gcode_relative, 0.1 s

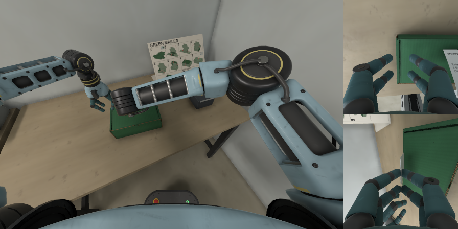R 505 175 182, 69 22 -69, -66 -21 -72, 0, tips 19 -6 130, 19 7 130, -19 7 130, -19 -6 130. L 508 317 145, -2 -1 -100, 29 -96 0, 29, tips 19 23 131, 19 -22 131, -19 -23 131, -19 22 131. Base. Head 0 52. Camera 129 3 565, 61 0 -79, 0 -100 0

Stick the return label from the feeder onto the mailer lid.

T1 G91 G1 X-2.4 Y-1.0 Z-7.8 A0.0 B0.0 C0.2 S0.2
